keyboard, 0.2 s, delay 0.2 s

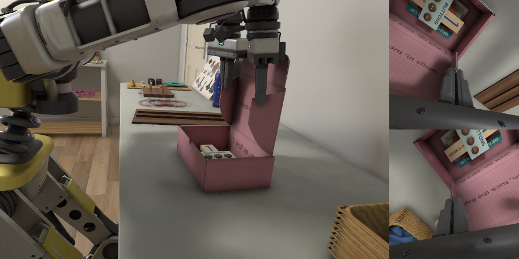R 151 111 622, 11 99 -2, 7 1 100, 2. L 96 113 801, 7 99 8, -63 -1 78, 2. Base. Camera 1098, 2 30 95, 100 -8 0

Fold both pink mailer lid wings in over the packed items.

R> a1 s5 i1 q6 z20 L> a3 w5 e6 z20
